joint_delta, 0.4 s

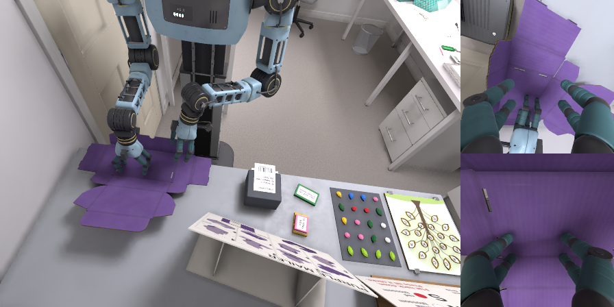R joints -7 -6 -4 99 -7 -83 -88, 408 -185 800, 17 0 -99, -1 100 0, 71, tips 18 -43 131, 19 43 131, -19 43 131, -19 -43 131. L joints 6 8 -47 109 9 -87 -110, 366 -21 886, 24 -24 -94, 92 37 14, 70, tips 18 43 131, 19 -43 131, -19 -43 131, -19 43 131. Torso joints 817. Base. Camera 860 129 1582, -59 4 -81, -8 99 10

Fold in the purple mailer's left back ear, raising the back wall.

R497502501491504514497485t500502500i500496500m500500500r500500500 L498508645462629580519501t500500500i500500500m500500500r500500500 B500500500
